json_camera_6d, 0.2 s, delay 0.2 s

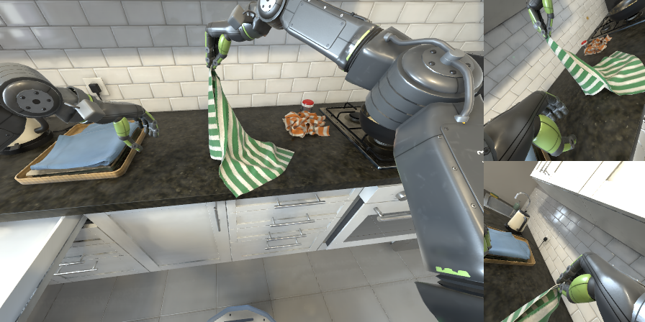R -85 -283 499, -37 48 80, -73 -68 6, 0, tips 14 42 124, 22 52 126, 4 46 124, -12 47 122, -28 49 110. L -264 -59 471, 8 62 78, -42 73 -54, 42, tips 15 -18 124, 21 -75 126, 4 -75 126, -13 -76 122, -28 -78 110. Base. Head -5 42. Camera 1357, 0 -74 -67
{"right": {"position": [-0.085, -0.283, 0.499], "rotation": [-0.572, 0.558, -0.602, -0.730, -0.681, 0.063], "gripper": 0.000, "thumb": [0.014, 0.042, 0.124], "index": [0.022, 0.052, 0.126], "middle": [0.004, 0.046, 0.124], "ring": [-0.012, 0.047, 0.122], "little": [-0.028, 0.049, 0.110]}, "left": {"position": [-0.264, -0.059, 0.471], "rotation": [0.905, 0.284, -0.316, -0.418, 0.728, -0.543], "gripper": 0.042, "thumb": [0.015, -0.018, 0.124], "index": [0.021, -0.075, 0.126], "middle": [0.004, -0.075, 0.126], "ring": [-0.013, -0.076, 0.122], "little": [-0.028, -0.078, 0.110]}, "base": [0.000, 0.000, 0.000], "head": [-0.088, 0.734]}

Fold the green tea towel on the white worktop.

{"right": {"position": [-0.111, -0.243, 0.561], "rotation": [-0.573, 0.557, -0.601, -0.728, -0.682, 0.062], "gripper": 0.000, "thumb": [0.019, 0.077, 0.106], "index": [0.018, 0.028, 0.115], "middle": [0.005, 0.040, 0.120], "ring": [-0.012, 0.048, 0.122], "little": [-0.028, 0.049, 0.110]}, "left": {"position": [-0.263, -0.059, 0.471], "rotation": [0.905, 0.285, -0.315, -0.418, 0.727, -0.544], "gripper": 0.042, "thumb": [0.015, -0.018, 0.124], "index": [0.021, -0.075, 0.126], "middle": [0.004, -0.076, 0.126], "ring": [-0.013, -0.076, 0.122], "little": [-0.028, -0.078, 0.110]}, "base": [0.000, 0.000, 0.000], "head": [-0.091, 0.735]}
